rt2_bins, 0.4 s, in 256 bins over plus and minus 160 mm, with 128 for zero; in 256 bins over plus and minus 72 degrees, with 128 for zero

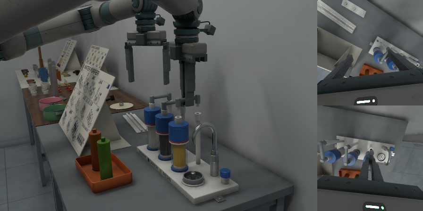R 680 13 224, 0 0 -100, 30 -95 0, 10. L 595 245 248, 0 -1 -100, 81 -59 0, 128. Base. Camera 476 -868 468, 13 95 -27, 99 -15 -4

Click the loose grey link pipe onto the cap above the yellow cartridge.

0 128 128 112 128 128 128 255 128 128 128 128 128 128 0 128 128 128
